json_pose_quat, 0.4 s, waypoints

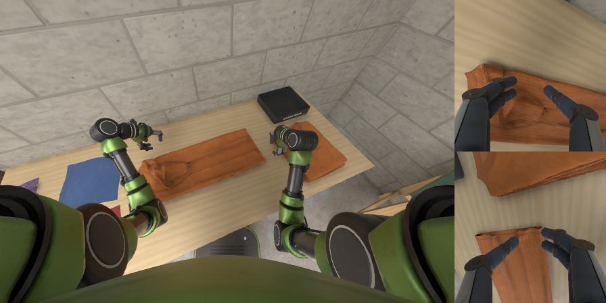R 518 -232 138, 21 0 -98, -93 -31 -20, 36, tips 0 -27 146, 12 26 147, -12 25 147. L 538 362 143, 24 -4 -97, 55 -82 17, 43, tips 0 30 146, 12 -29 146, -12 -30 147. Base. Head 0 58. Camera 101 0 761, 53 0 -85, 0 -100 0
{"right": {"position": [0.518, -0.232, 0.138], "rotation": [0.062, -0.805, 0.584, -0.084], "gripper": 0.036, "thumb": [0.000, -0.027, 0.146], "index": [0.012, 0.026, 0.147], "middle": [-0.012, 0.025, 0.147]}, "left": {"position": [0.538, 0.362, 0.143], "rotation": [0.057, 0.947, 0.298, 0.109], "gripper": 0.043, "thumb": [0.000, 0.030, 0.146], "index": [0.012, -0.029, 0.146], "middle": [-0.012, -0.030, 0.147]}, "base": [0.000, 0.000, 0.000], "head": [0.000, 1.011]}

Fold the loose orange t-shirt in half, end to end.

{"right": {"thumb": [0.000, -0.026, 0.146], "index": [0.012, 0.025, 0.147], "middle": [-0.012, 0.026, 0.147]}, "left": {"position": [0.538, 0.363, 0.142], "gripper": 0.042, "middle": [-0.012, -0.029, 0.147]}, "base": [-0.017, 0.072, -0.236]}
